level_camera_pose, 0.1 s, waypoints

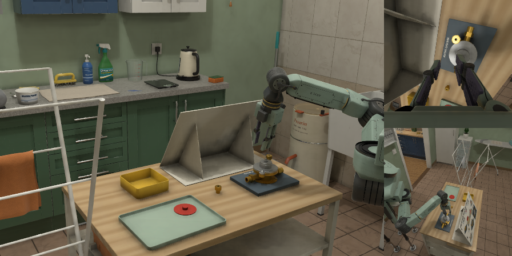R 263 527 1455, -12 97 21, 69 23 -68, 34. Base. Camera 681, 1 31 95, 100 -3 0
R566632614488597521569523432034 B500500500

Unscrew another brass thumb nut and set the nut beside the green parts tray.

R573633619495600508555510417034
